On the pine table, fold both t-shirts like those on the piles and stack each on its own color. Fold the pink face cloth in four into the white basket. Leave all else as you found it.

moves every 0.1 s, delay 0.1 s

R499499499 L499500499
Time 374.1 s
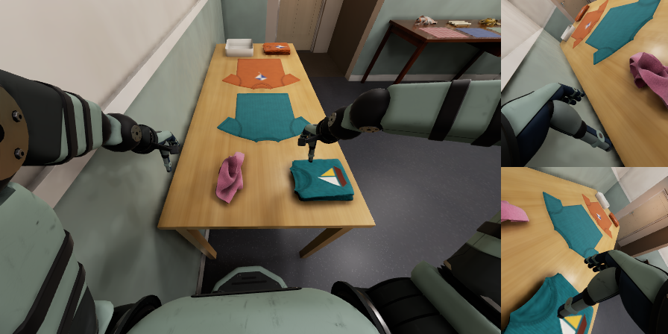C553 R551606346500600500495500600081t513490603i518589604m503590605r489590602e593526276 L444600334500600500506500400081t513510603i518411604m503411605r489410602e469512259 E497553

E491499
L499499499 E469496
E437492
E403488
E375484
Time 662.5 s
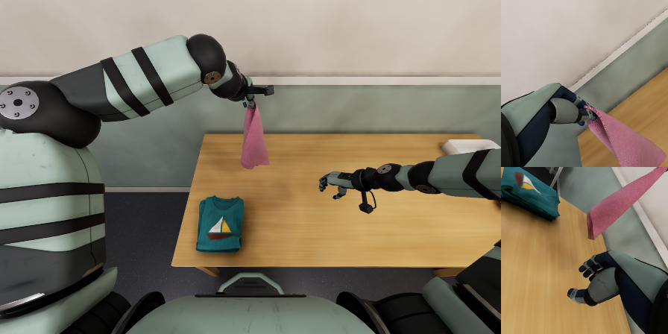C553 R574637323502600498430503571034t512516604i518563605m503562605r489563602e601529269 L504579372526593525500525403000t514466606i517455606m507454608r490462602e437539297 E500552

hold
hold
hold
hold
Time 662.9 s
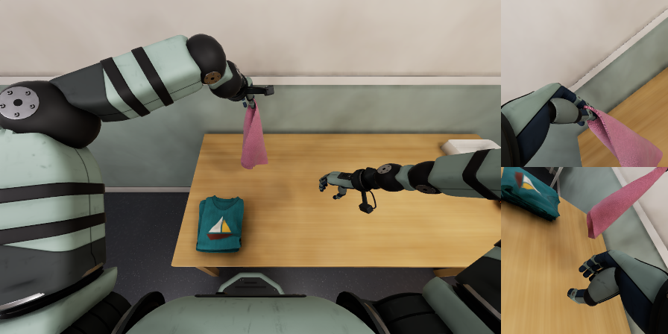C553 R574637323502600498430503571034t512516604i518563605m503562605r489563602e601529269 L504579372526593525500525403000t514466606i517455606m507454608r490462602e437539297 E500552

hold
hold
hold
hold
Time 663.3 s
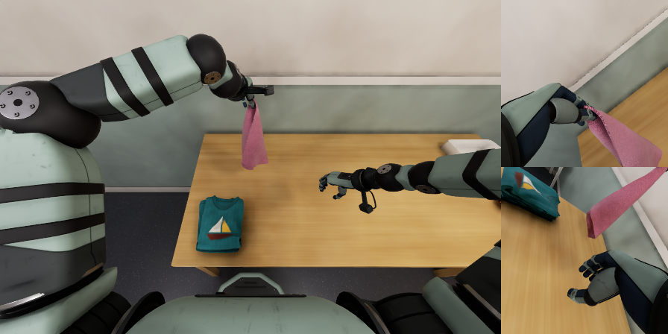C553 R574637323502600498430503571034t512516604i518563605m503562605r489563602e601529269 L504579372526593525500525403000t514466606i517455606m507454608r490462602e437539297 E500552

hold
hold
hold
hold
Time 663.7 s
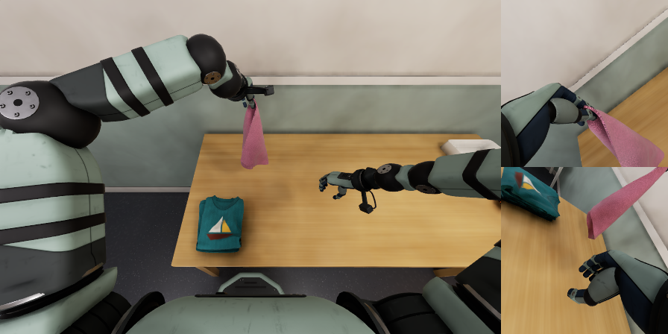C553 R574637323502600498430503571034t512516604i518563605m503562605r489563602e601529269 L504579372526593525500525403000t514466606i517455606m507454608r490462602e437539297 E500552

hold
hold
hold
B500498500
B500495500
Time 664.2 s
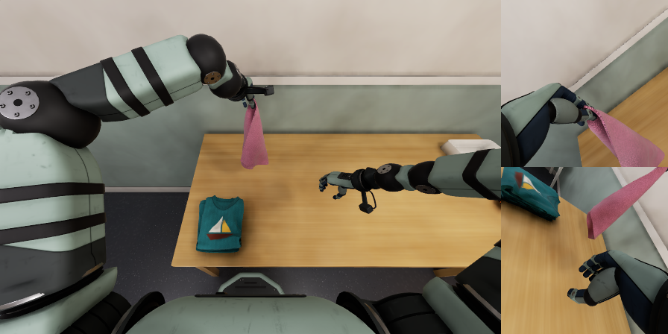C553 R574637323503600498430504571034t512516604i518563605m503562605r489563602e601529269 L504579372526593525500525403000t514466606i517455606m507454608r490462602e437539297 E500552

B500491500
B500487500
B500482500
B500478500
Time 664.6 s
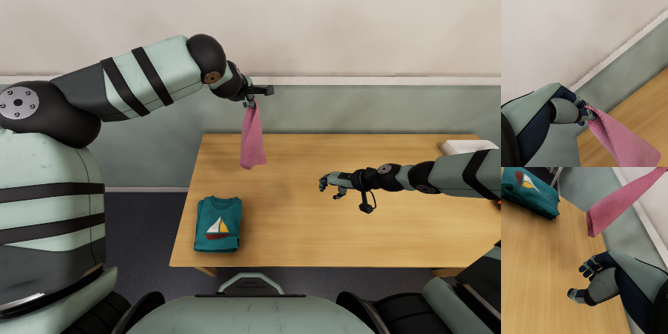C553 R574636323503600498430504571034t512516604i518563605m503562605r489563602e603529269 L504579372526593525500525403000t514466606i517455606m507454608r490462602e439539297 E500552

B500474500
B499471500
B499467500
B500464500
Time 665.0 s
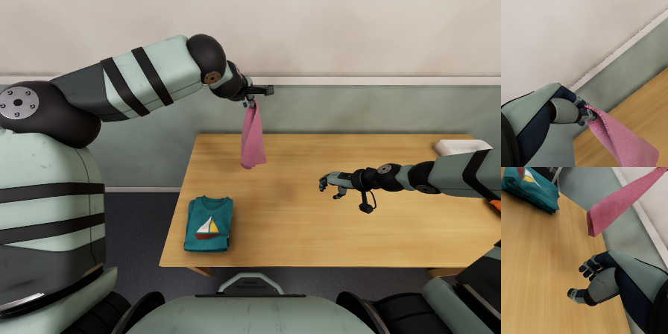C553 R574637322503600498430504571034t512516604i518563605m503562605r489563602e603529268 L504579372526593525500525403000t514466606i517455606m507454608r490462602e439539297 E500552

B500460500
B500457500
L500500499 B499453500
B500451499
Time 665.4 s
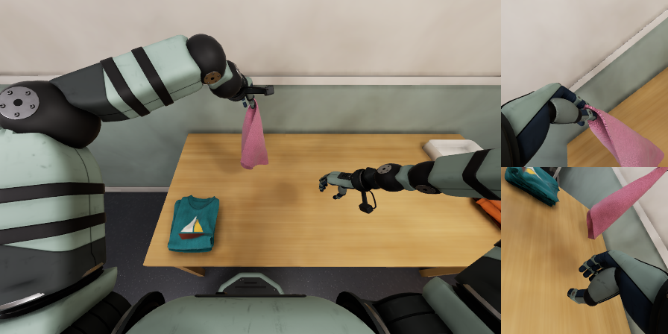C553 R574636323503600498430504571034t512516604i518563605m503562605r489563602e604529269 L504579372526593525500525403000t514466606i517455606m507454608r490462602e440539297 E500552

B500448499
B500446500
B499443500
B499440500
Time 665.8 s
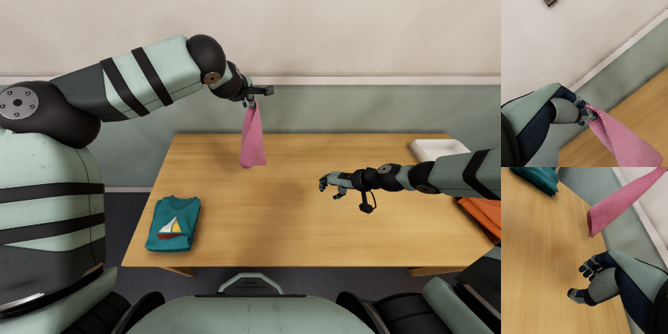C553 R574637323503600498430504571034t512516604i518563605m503562605r489563602e604529268 L504579372526593525500525403000t514466606i517455606m507454608r490462602e441539297 E500552

B499439500
B500437500
B500435500
B499434500
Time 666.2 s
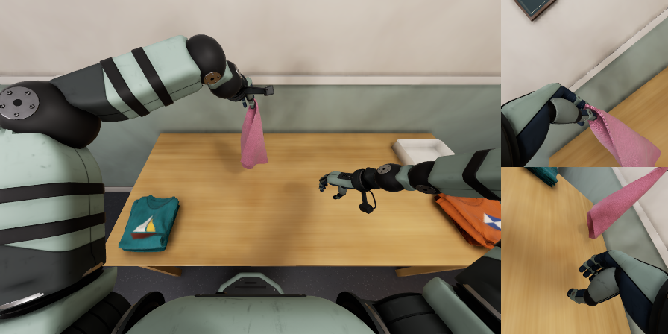C553 R574637323502600498430503571034t512516604i518563605m503562605r489563602e601530269 L504579372526593525500526403000t514466606i517455606m507454608r490462602e437539297 E500552

B499432500
B499433499
B500431499
B500430500
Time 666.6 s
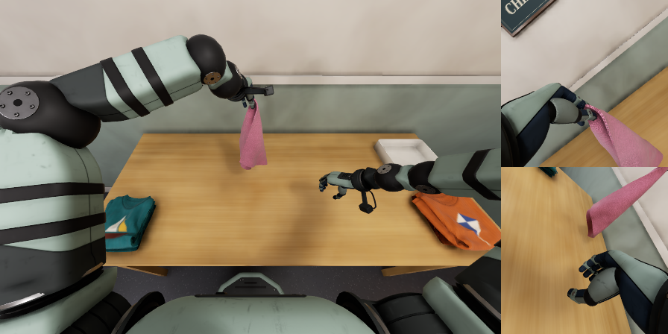C553 R574636323503600498430504571034t512516604i518563605m503562605r489563602e601529269 L504579372526593525500525403000t514466606i517455606m507454608r490462602e438539297 E500552

B500432500
B499430500
B499432500
B499431500
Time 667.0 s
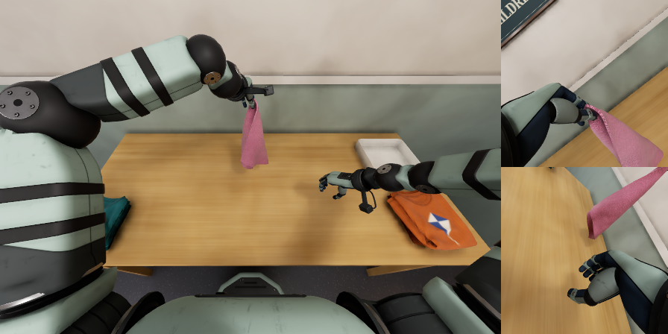C553 R574637323502600498430503571034t512516604i518563605m503562605r489563602e601529268 L504579372526593525500525403000t514466606i517455606m507454608r490462602e437539297 E500552

B499433500
B500434500
B500435499
B499436499
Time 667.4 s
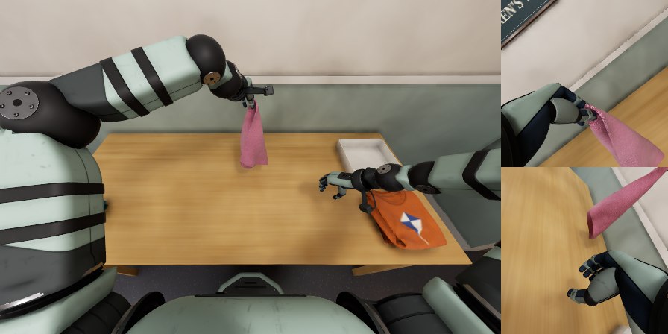C553 R574636323502600498430503571034t512516604i518563605m503562605r489563602e604529269 L504579372526593525500526403000t514466606i517455606m507454608r490462602e440539297 E500552

B499439500
B500441500
B500442500
B499446500
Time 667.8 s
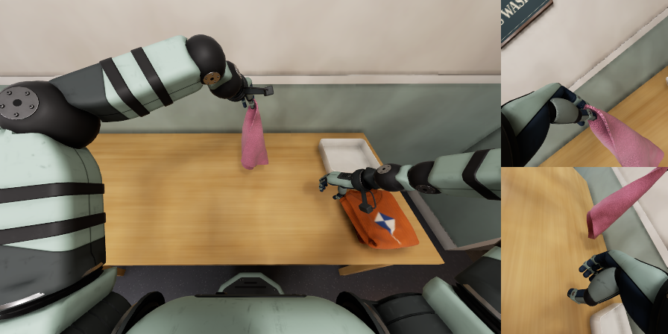C553 R573637323502600498430503571034t512516604i518563605m503562605r489563602e603529269 L504579372526593525500525403000t514466606i517455606m507454608r490462602e439539297 E500552

B499448500
B500451500
B500453500
B500457500
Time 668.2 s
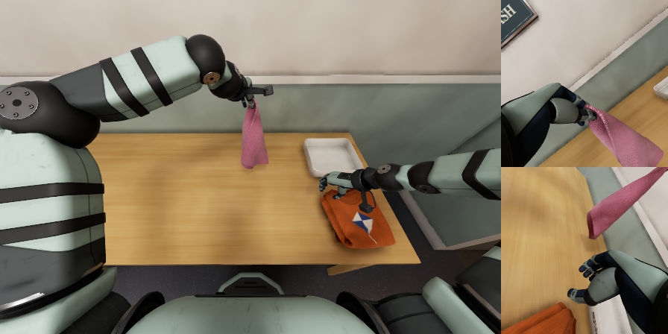C553 R573636323503600498430503571034t512516604i518563605m503562605r489563602e603529269 L504579372526593525500525403000t514466606i517455606m507454608r490462602e439539297 E500552

B500461500
B500463500
B499467500
B499471500
